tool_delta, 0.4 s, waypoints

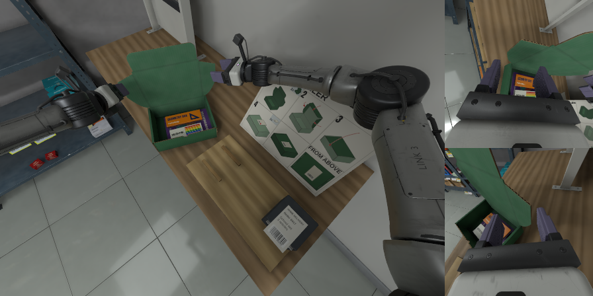R -11 442 565, -84 31 44, 46 0 89, 62. L -351 424 422, -2 55 84, 87 -40 28, 63. Base. Head -17 62. Camera 662, 0 88 47, 100 0 0

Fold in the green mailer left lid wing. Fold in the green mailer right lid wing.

R500500500 L504494520470509542500 B500500500 E500500
